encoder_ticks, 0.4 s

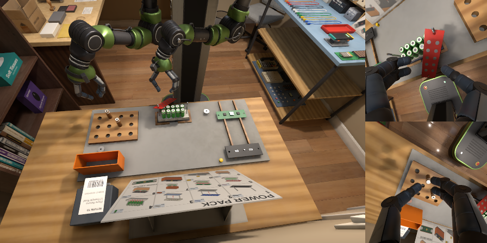R joints 37 -2 120 -13 -80 -162, 394 -488 161, 0 1 -100, -55 84 0, 18, tips 0 -18 146, 12 17 146, -12 17 147. L joints -62 6 102 6 -78 112, 367 -193 129, 55 7 -83, -42 -84 -34, 56, tips 0 37 134, 12 -36 136, -12 -36 136. Torso joints 693. Base. Camera 900 -199 688, -54 9 -84, 12 99 3
2471,2023,3414,1905,1138,201,18,0,-18,146,12,17,146,-12,17,147,1339,2121,3210,2112,1157,3320,56,0,37,134,12,-36,136,-12,-36,136,693,0,0,2048

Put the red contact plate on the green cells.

2471,2023,3414,1906,1138,201,18,0,-17,146,12,16,146,-12,18,147,1339,2108,3144,2116,1235,3310,56,0,37,134,12,-36,136,-12,-36,136,693,0,0,2048
